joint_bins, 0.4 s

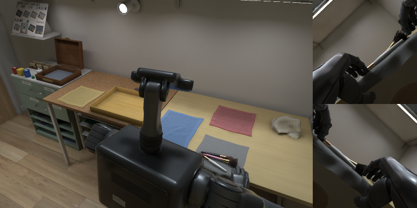R joints 58 64 -112 119 -72 -68 124, 438 -212 743, 80 17 -58, 53 24 81, 50, tips 15 14 124, 21 79 126, 4 80 126, -13 79 122, -28 82 109. L joints 47 13 -104 107 -55 -101 90, 416 -36 743, 81 3 -58, -58 10 -81, 50, tips 15 -14 124, 21 -79 125, 4 -79 125, -13 -80 122, -27 -82 109. Torso joints 199. Base. Camera -337 -272 1602, 71 46 -54, 54 -84 -1

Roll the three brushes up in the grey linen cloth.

132 128 129 127 132 134 128 134 128 128 128 128 128 128 128 128 128 128 128 128 128 128 128 122 130 140 128 125 139 123 131 128 128 128 128 128 128 128 128 128 128 128 128 128 128 128 128 128 128 128
